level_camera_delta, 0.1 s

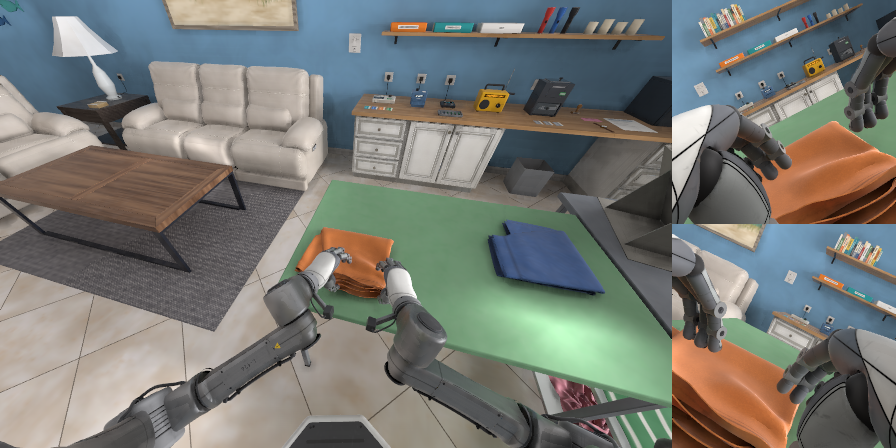R 129 573 359, -15 87 48, 14 -46 88, 67, tips 12 10 134, 25 93 136, 7 91 135, -12 92 131. L 17 571 391, 37 86 34, -32 46 -83, 66, tips 12 -10 134, 25 -93 136, 6 -92 135, -11 -92 131. Base. Camera 636, 0 68 73, 100 0 0

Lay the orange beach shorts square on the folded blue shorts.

R499484497496500501493t501504500i500496500m500496500r500496500 L499484498497500501492t501496501i500504500m500504500r500504500 B500500500
